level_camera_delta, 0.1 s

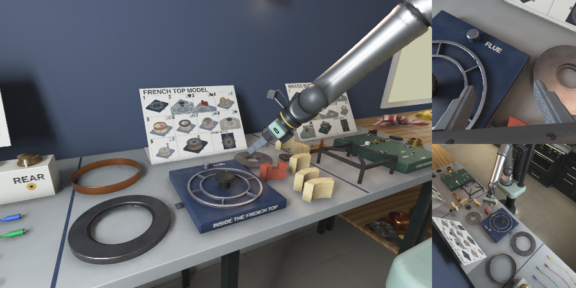R 131 257 692, -59 73 35, 48 -3 88, 70. Base. Camera 1236, 0 34 94, 100 -1 0

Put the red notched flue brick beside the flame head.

R543500510499486501500
